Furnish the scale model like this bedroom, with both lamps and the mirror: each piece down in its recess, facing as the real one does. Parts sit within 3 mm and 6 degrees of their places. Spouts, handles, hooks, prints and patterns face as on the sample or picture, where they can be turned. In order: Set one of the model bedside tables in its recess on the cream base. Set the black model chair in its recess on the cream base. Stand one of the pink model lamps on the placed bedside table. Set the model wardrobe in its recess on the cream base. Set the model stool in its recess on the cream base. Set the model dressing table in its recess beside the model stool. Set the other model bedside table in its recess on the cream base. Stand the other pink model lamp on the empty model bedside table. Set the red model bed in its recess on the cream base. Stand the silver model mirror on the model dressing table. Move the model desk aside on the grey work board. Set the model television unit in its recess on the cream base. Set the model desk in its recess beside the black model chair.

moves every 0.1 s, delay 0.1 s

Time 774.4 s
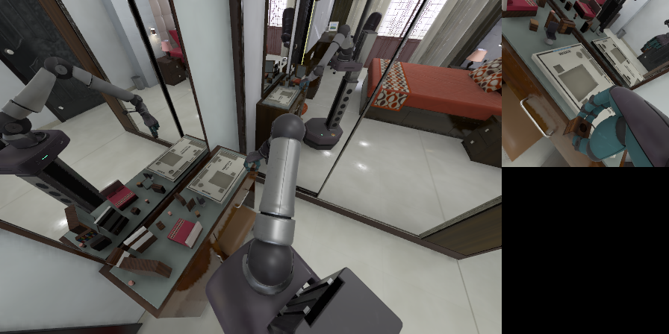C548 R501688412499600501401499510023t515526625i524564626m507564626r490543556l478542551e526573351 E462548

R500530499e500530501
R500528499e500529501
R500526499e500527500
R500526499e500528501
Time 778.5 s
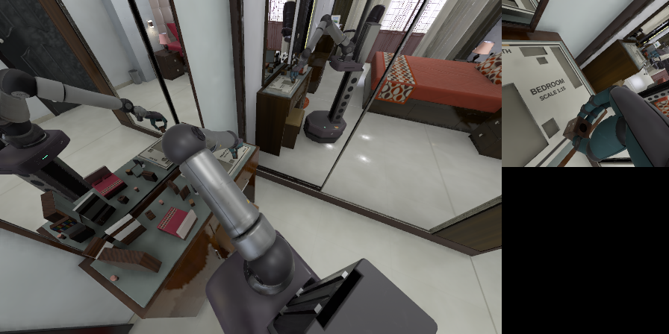C548 R475667426510599505504494600023t515526625i524564626m507564626r490543556l478542551e456568324 E462548

R487509501504523497500
R488512501504521497500
R491514500503518498500
R494514499502515498500
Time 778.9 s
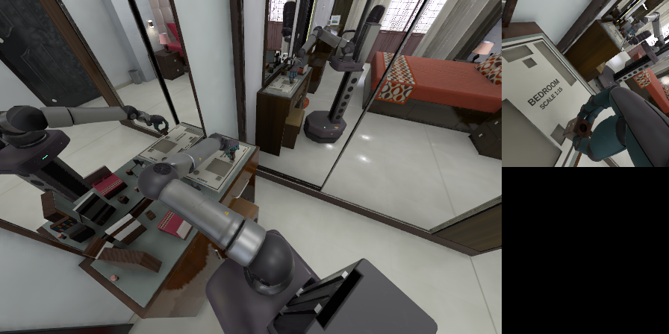C548 R471670427515599506529490595023t515526625i524564626m507564626r490543556l478542551e437592316 E462548

R497511499501511499500
R498508500501507499500
hold
hold
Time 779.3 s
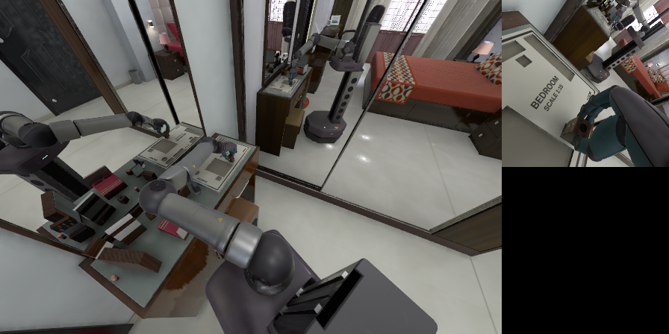C548 R469674427518598506543487589023t515526625i524564626m507564626r490543556l478542551e433605313 E462548

hold
hold
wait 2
R503500500500500501500e500504501
Re500502500
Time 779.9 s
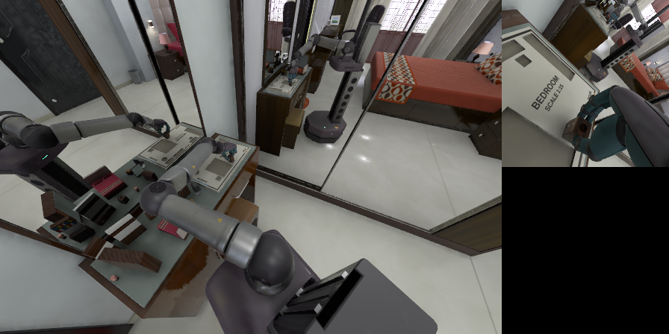C548 R468675427518598506544487589023t515526625i524564626m507564626r490543556l478542551e433606313 E462548

hold
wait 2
R502499500
R503498499501499500500
R503499499
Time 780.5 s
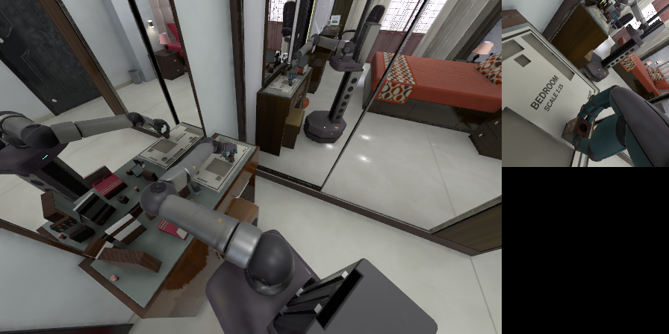C548 R469675427518598506544487589023t515526625i524564626m507564626r490543556l478542551e433606314 E462548

R503502498
R502503499
R501504500
R500503500
